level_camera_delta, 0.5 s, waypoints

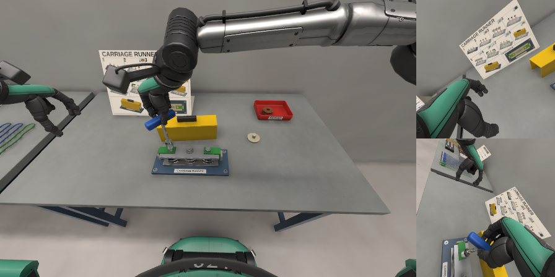R -133 255 293, -3 100 0, -77 -2 64, 14, tips 16 30 124, 22 60 125, 4 59 125, -12 57 122, -27 56 109. L -409 270 297, 0 100 0, 14 0 -99, 72, tips 15 -3 124, 24 -90 125, 6 -90 125, -10 -40 66, -22 -39 59. Base. Camera 1287, 0 76 65, 100 0 0

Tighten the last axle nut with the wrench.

R501503499500500500486t497527489i499485494m501494497r501494497l500500501 L500499499500502500499t500500500i500500500m500500500r500500500l500500499 B500500499
